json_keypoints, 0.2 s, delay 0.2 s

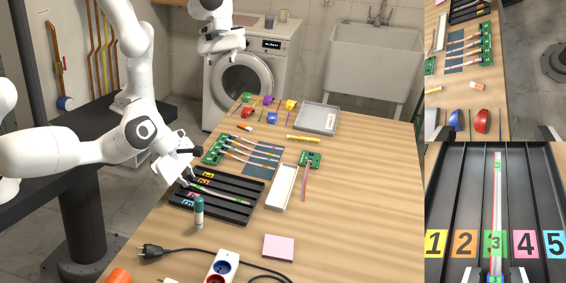R 593 -56 30, 61 10 -78, 17 -99 0, 26. L 413 437 233, 32 -51 -80, -95 -12 -30, 80. Camera 1141 -875 747, -43 75 -51, 86 52 4
{"right": {"points": [519.4, -68.9, 123.6, 589.3, -33.7, 29.8, 597.0, -79.3, 29.8]}, "left": {"points": [375.2, 497.5, 328.8, 366.0, 430.7, 217.6, 460.7, 442.4, 247.8]}}

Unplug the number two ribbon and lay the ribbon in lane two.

{"right": {"points": [519.2, -68.7, 132.9, 588.7, -31.1, 39.0, 597.2, -81.7, 39.0]}, "left": {"points": [382.5, 489.1, 333.1, 369.4, 428.7, 218.7, 464.6, 433.0, 249.3]}}
